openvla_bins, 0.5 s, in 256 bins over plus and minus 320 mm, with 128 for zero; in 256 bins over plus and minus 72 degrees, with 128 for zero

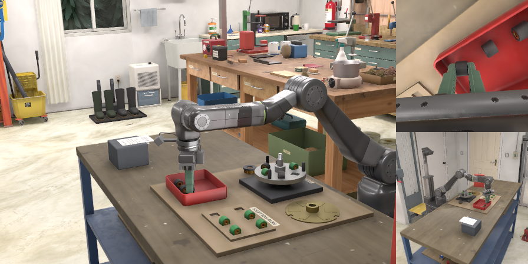R -24 164 1507, 3 96 27, 9 -28 96, 19. Base. Camera 1705, -3 -96 -27

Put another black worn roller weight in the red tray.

128 133 129 128 128 128 67 128 128 128
